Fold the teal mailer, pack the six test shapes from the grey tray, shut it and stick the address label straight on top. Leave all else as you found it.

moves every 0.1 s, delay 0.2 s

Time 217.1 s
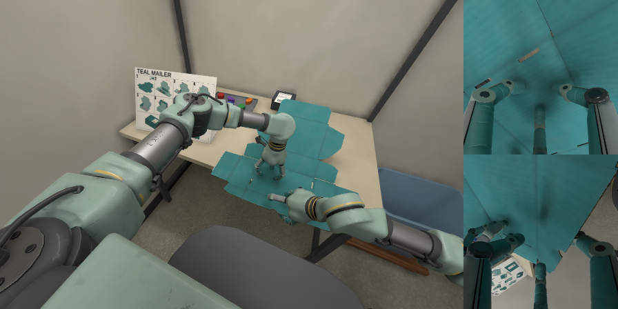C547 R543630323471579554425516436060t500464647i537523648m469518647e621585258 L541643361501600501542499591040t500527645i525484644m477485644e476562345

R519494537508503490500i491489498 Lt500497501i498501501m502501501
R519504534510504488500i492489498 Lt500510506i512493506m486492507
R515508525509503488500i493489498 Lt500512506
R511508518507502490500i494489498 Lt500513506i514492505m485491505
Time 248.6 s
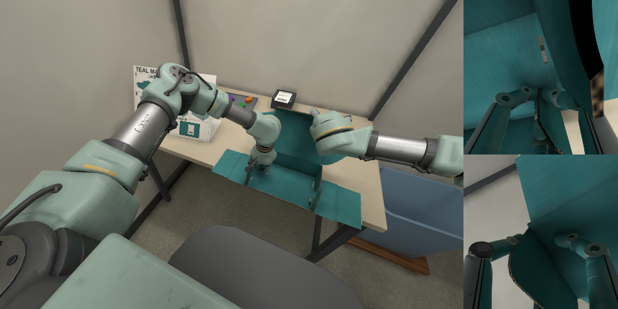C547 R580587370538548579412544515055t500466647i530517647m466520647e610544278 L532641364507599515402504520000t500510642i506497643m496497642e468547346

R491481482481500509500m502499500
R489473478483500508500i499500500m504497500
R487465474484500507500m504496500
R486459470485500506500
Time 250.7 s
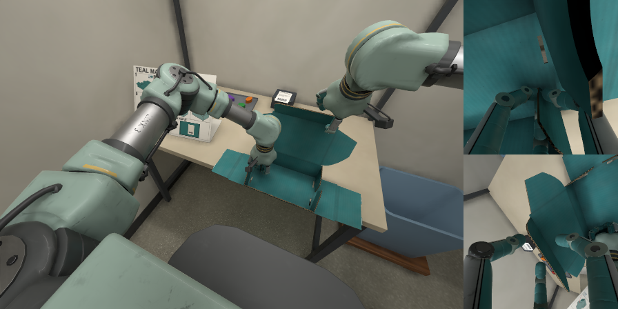C547 R572569353525581554405530500052t500466647i529517647m470517647e609520273 L532641364507599515402504520000t500510642i506497643m496497642e468547346

R516525449497482491500
R517530454497481490500
R518536462497481490500
R520544477497481490500
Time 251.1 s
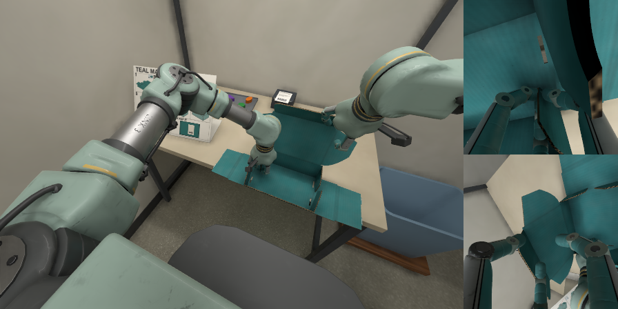C547 R576576339523580556409538483052t500466647i529517647m470517647e620525263 L532641364507599515402504520000t500510642i506497643m496497642e468547346

R521549492497481490500
R522553504498481490500
R521553510498481489500
R518551518499482489500
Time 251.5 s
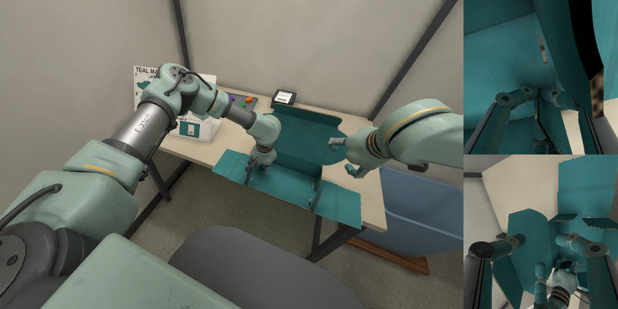C547 R583591332519579558420547463052t500466647i529517647m470517647e628539256 L532641364507599515402504520000t500510642i506497643m496497642e468547346

R515547526499483489500
R514537533500487493500
R516527538
R518519541
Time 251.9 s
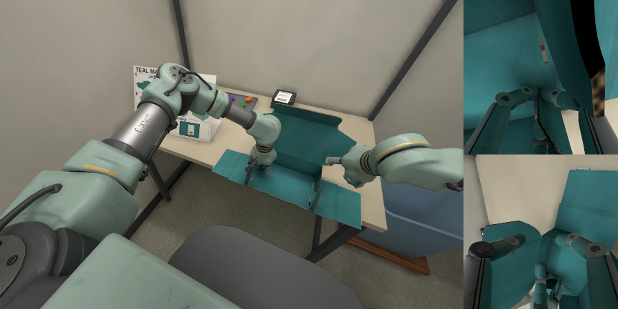C547 R589607338517578560435554447052t500466647i529517647m470517647e629552256 L532641364507599515402504520000t500510642i506497643m496497642e468547346

R517514538
R509506518
R500496494500500499500
R493489474
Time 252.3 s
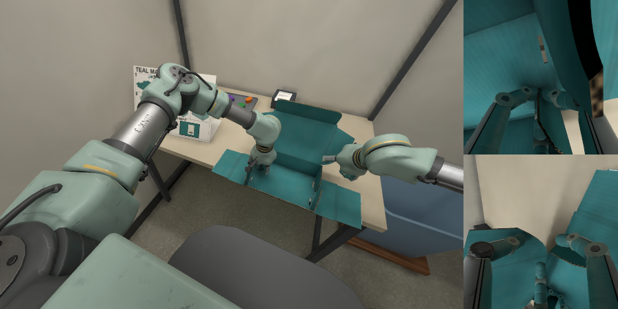C547 R595614351515578560438555444051t500467646i529517647m470517647e626556259 L532641364507599515402504520000t500510642i506497643m496497642e468547346

R490487464t500494501i503502500m497502500
R491493455t500485501i510506500m490506500
R493500447500501501500t500489500
R496506443501506504500
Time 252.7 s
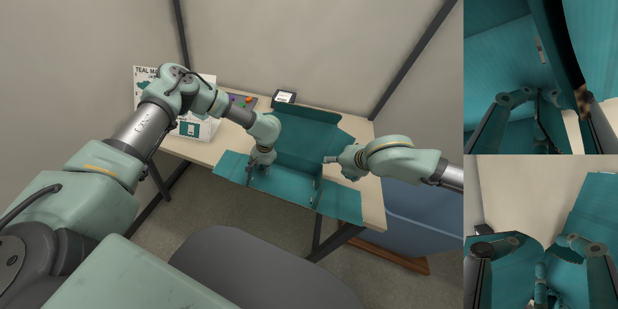C547 R593612343516578561439556444056t500463647i531518647m469518647e630554254 L532641364507599515402504520000t500510642i506497643m496497642e468547346

R497509443501511508500
R500511447502515511500
R504515451502517512500
R512522458503518512500
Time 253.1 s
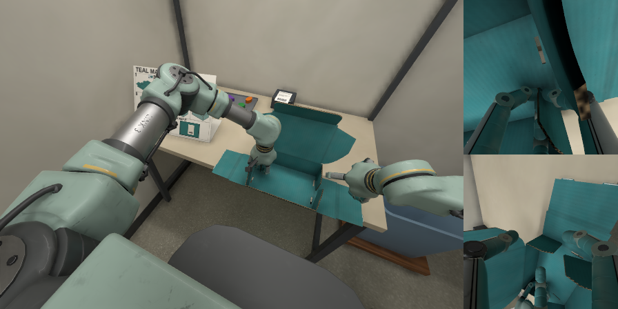C547 R591614325516578561432554449074t500454647i539523647m461523647e635557244 L532641364507599515402504520000t500510642i506497643m496497642e468547346

R519529465503519512500
R523534471503519513500
R524538476503518512500
R519542483503515511500
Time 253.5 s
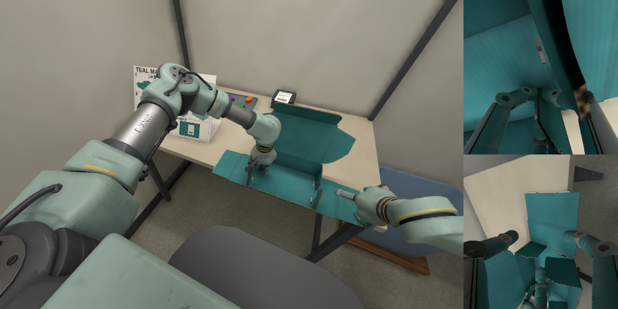C547 R595621312518578560417545467075t500454647i539523647m461523647e638564231 L532641364507599515402504520000t500510642i506497643m496497642e468547346

R513544489502512508500
R506541494e496520493
R502533497
R500521499
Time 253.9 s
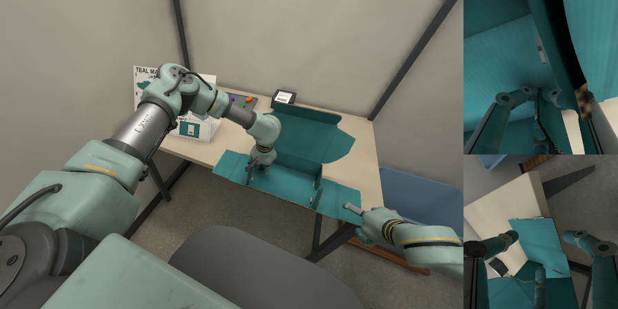C547 R602635306519578559408535483075t500454647i539523647m461523647e638572223 L532641364507599515402504520000t500510642i506497643m496497642e468547347

hold
hold
hold
hold
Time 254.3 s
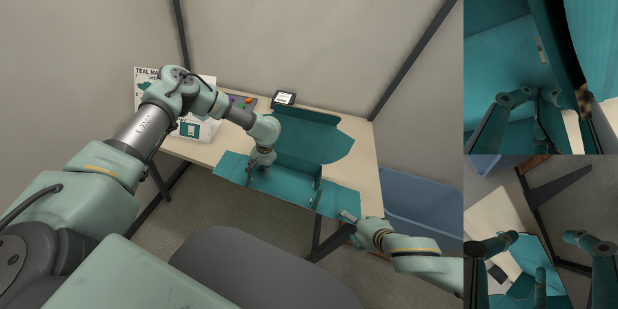C547 R602643306519579559407534484075t500454647i539523647m461523647e637575223 L532642364507599515402504520000t500510642i506497643m496497642e468548346

hold
hold
R498498501
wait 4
R501498506
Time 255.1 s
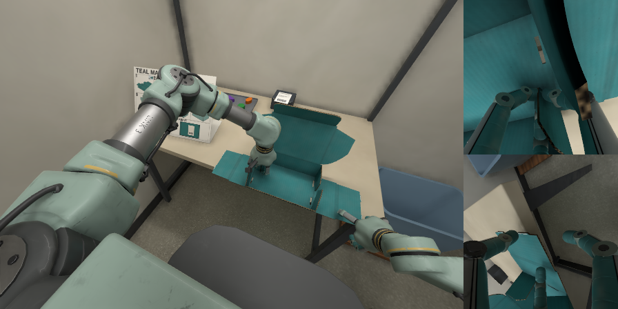C547 R602643306519579559407534484075t500454647i539523647m461523647e637575224 L532642364507599515402504520000t500510642i506497643m496497642e468548346

R504498513
R506498519500499500500
R507499520
R506499520500498500500
R506499519
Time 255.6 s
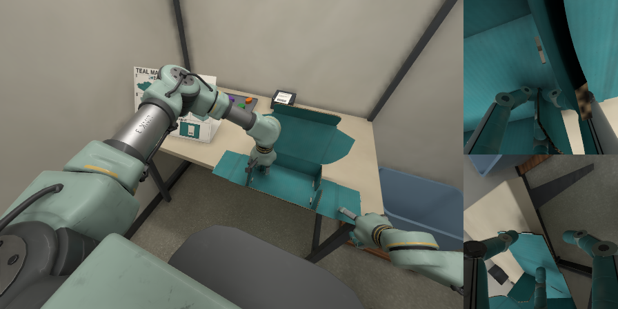C547 R603643310519579559407534484075t500454647i539523647m461523647e637574226 L532642364507599515402504520000t500510642i506497643m496497642e468548347

R504499514
R502498508500499500500
R501493502500498501500
R501486500501496501500
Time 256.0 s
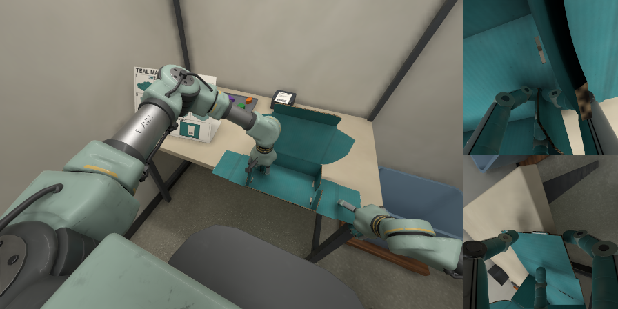C547 R606643316518579559408534482075t500454647i539523647m461523647e636574229 L532642364507599515402504520000t500510642i506497643m496497642e468548346

R502481500501495501500
R501477501501495501500
R500469503501495503500
R497459505501495506500
